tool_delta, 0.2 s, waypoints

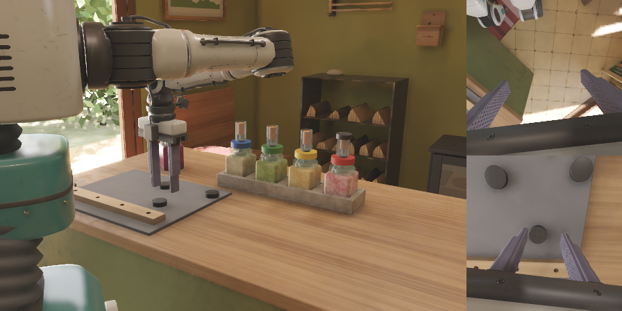R -172 376 1087, 1 100 0, 76 -1 -65, 58. L -668 150 839, 0 100 0, -94 0 -34, 128. Base. Camera 439, 0 27 96, 100 0 0

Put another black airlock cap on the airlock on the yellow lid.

R490490509501500499500 L500500499500500500500 B500500500
